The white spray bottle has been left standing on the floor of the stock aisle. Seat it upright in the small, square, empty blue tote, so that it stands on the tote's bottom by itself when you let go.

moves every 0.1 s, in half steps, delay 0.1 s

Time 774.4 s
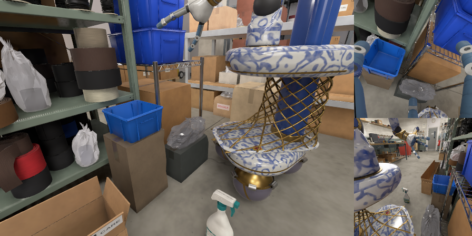C522 R498485424434549556569511572142t500418647i571541647m429541647e568388427

hold
R502512492498498497500t500506500i495497500m505497500
R503530477493494492500t500512500i490494500m510494500
R506550462489490485500t500511500i490494500m510494500
R509564451487486480500t500509499i491495499m509495499
R514574442484482479500t500506500i491495500m509495500
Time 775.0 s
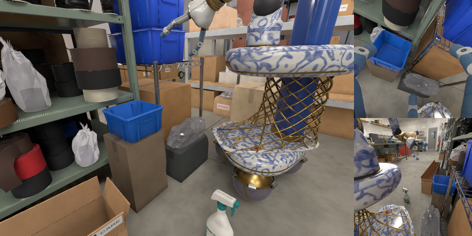C522 R499493417435558550566509575124t500430647i561535647m440535647e566390425

R519578439484482479500t500505500i490495500m510495500
R524578436485480481500t500506500i490494500m510494500
R528576434486480483500t500507500i490494500m510494500
R530574435487480484500t500508500i496498500m504498500
R533572436488480486500t500508500i496498500m504498500
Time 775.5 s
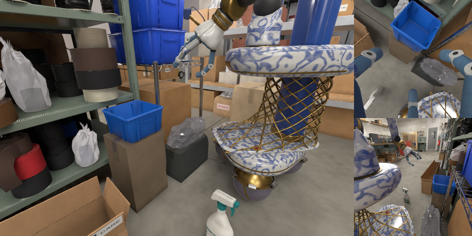C522 R505515399440574531553509584096t500440647i546527647m454527647e561397417

R538572433487480489500t500508500i498499500m502499500
R543570433489480492500t500503500i490494499m510494499
R545568436492482493500t500498500i499499500m501499500
R546566435493482495500t500502500
R550566438495482498500m496502500
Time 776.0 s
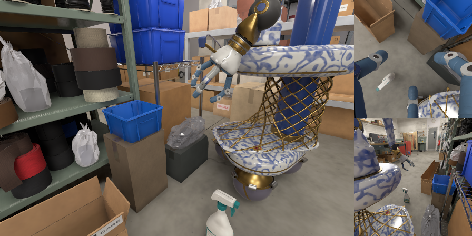C522 R516535381442580514539512591083t500446647i541524647m459524647e559409406

R553566439496484500500t500503500
R556568441498486501500
R557570443498488501500
R558572447499492503500
R558574452502496503500
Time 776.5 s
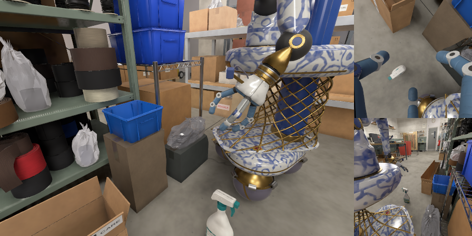C522 R531554364441580505527514595085t500449647i543525647m456525646e565426391

R555578458504502503500
R549584466505506502500
R544592476507512501500
R537598484506520499500
R525594495506526494500
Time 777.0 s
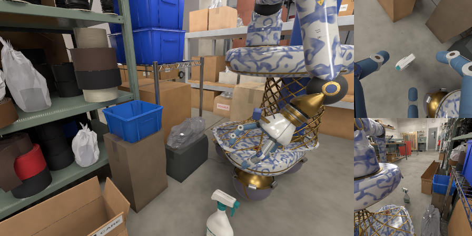C522 R545577355440579514533509594085t500449647i543525647m456525646e573452381

R514588504504528491500
R506574506504524491500
R499558507502520492500
R496544509501516493500
R497530506500512496500
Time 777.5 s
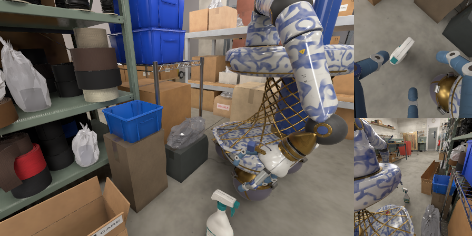C522 R548598357450581531554501584085t500449647i543525647m456525646e573479383

R497516504501508497500
R498506501
hold
hold
hold
Re506494499
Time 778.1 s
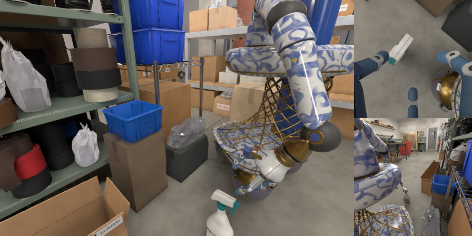C522 R548601357453582533558500581085t500449647i543525647m456525646e573485385

R499500503e518492492
Re534488488
Re539490488
R497498499499500498500t500502500i498499500m502499500e534490490
R480508502494506494500t500505500i496498500m504498500e502496499
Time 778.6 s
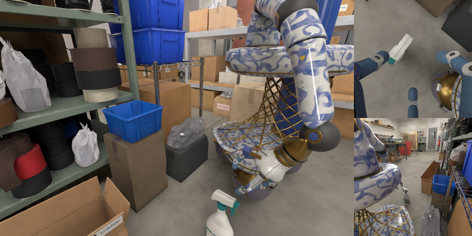C522 R548601358453582533558500582085t500449647i543525647m456525646e579483383

R463518503489512488500m504497500
R456530506485516481500t500502500m502499500
R457542510482518480500t500509499i488493498m512493499
R465550515484514484500t500502500i497498500m503499500
R472552516489510488500i501501500m500501500
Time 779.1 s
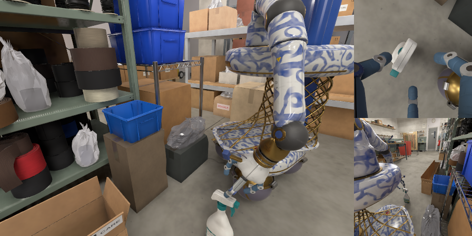C522 R539608359468590529567500575073t500455647i538522647m461522646e570485386

R481550515493506492500m496503500
R484546513i503502500
R489536509
R492526507
R496514505
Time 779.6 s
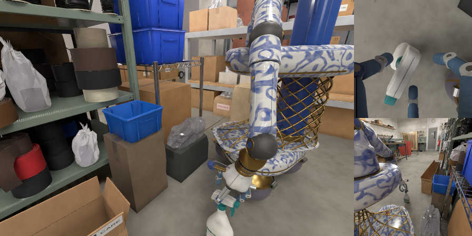C522 R534621362475593526570500571073t500456647i538522646m461523646e565498393

hold
hold
hold
R503496496500502500500t500505500i496497500m504497500
R504496495
Rt500505500i496497500
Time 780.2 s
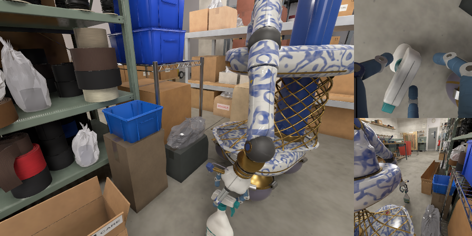C522 R534623362475593525571500571072t500456647i538522646m462523646e565500394

Rt500505500i496498500m504498500
R500498500t500505500i496498500m504498500
Rt500505500i496498500m504498500
Rt500506500i496498500m504498500
Rt500505500i496498500m504498500
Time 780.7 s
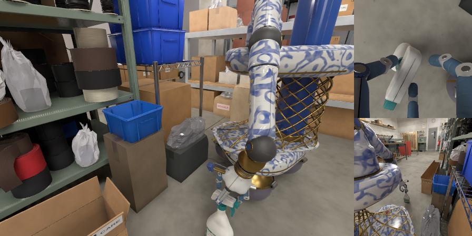C522 R534622362475593525571500571057t500465647i532518647m468519646e566500394

Rt500506500i496498500m504498500
Rt500506500i496498500m504498500
Rt500500499i496498500m504498500
Ri496497500m504498500
Rt500498500i496497500m504498500
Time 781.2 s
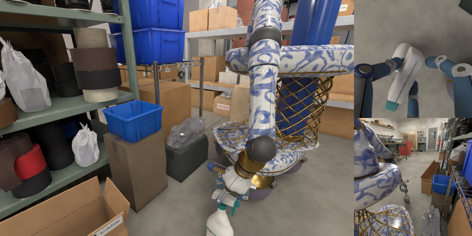C522 R534622362475593525571500571044t500472647i526515647m473516646e566500394

Ri496497500m504497500
Rt500500501i496498500
Rt500500499i496498500m504497500
Rt500500499i496498500m504498500
Ri496498500m504498500
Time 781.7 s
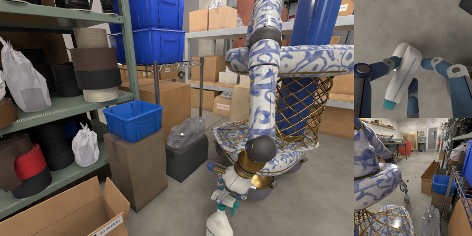C522 R534622362475593525571500571038t500468647i521512647m478512646e566500394

Ri496498500m504498500
Rt500500501i496498500m504498500
Rt500500501i496498500m504498500
Rt500501500i496497500m504498500
Rt500500499i496497500m504497500
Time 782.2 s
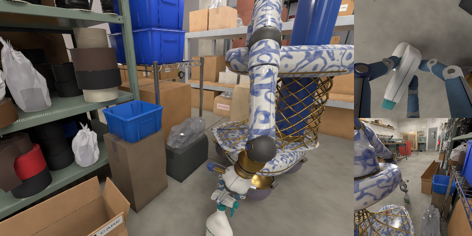C522 R534622362475593525571500571030t500467647i515509647m484509646e566500394

Ri495497500m504497500
Ri495498500m504497500
Ri495498500m504498500
Ri495497500m504498500
Ri495497500m504498500
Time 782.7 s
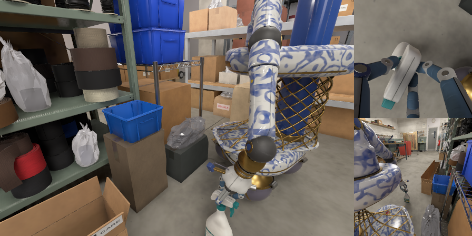C522 R534622362475593525571500571021t500466647i509505647m490506647e566500394

Rm504497500
Rt500501500i497498499m505497500
Rt500506499i492495495m507496496
Rt500516495i480489485m518490486
Rt500525490i471484475m527485476
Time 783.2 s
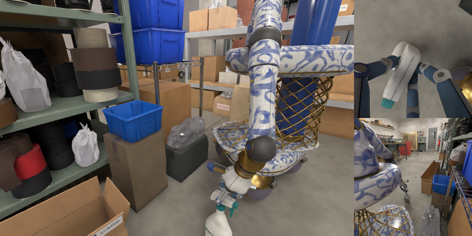C522 R534622362475593525571500571015t500466647i506503647m494503647e565500394

Rt500526489i470483472m528485474
Rt500526489i470483473m528485475
Ri470483473
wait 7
R502498499
hold
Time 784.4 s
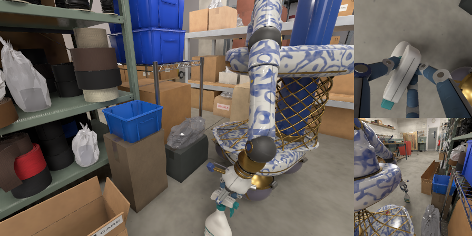C522 R534622362475593525571500571012t500468646i504502646m495502646e566500394

hold
R500498500
R500494500
R500478500
R499454498
R497426499
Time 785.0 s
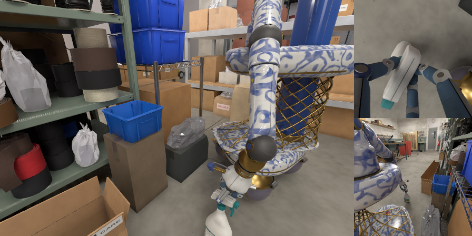C522 R534621362475593525571500571012t500468646i504502646m494502646e565498393

R497402499e488378463
R496388500
R495388503
R491386505
R488386507
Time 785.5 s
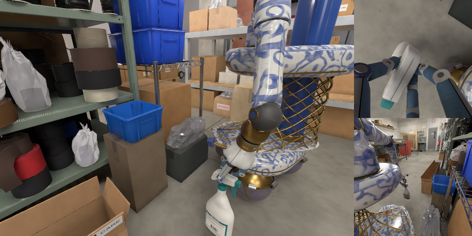C522 R533597363475594525571500571012t500468646i504502646m494502646e561468385

R483388507
R483390510
R481390511
R477390513
R474392515
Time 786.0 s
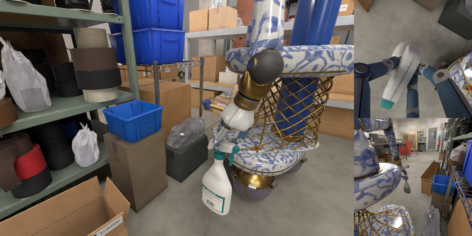C522 R529568365475593525571500571012t500468646i504502646m494502646e558440389

R470394517e495420537
R467396518
R463398520
R458400523
R456404524
